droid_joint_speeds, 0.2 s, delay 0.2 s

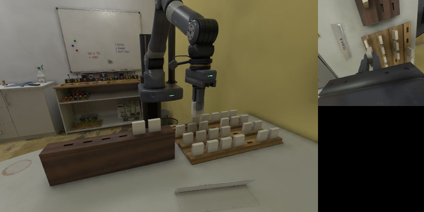R joints -6 48 69 0 63 -88, 593 61 200, -1 0 -100, -100 -8 1, 12. Torso joints 534. Base. Camera 1018 -149 359, -93 17 -32, 19 98 -3

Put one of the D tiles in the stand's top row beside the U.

[0.43, -0.05, -0.04, 0.00, 0.09, -0.43, 1.00, 0.000, 0.000, 0.000, 0.00]
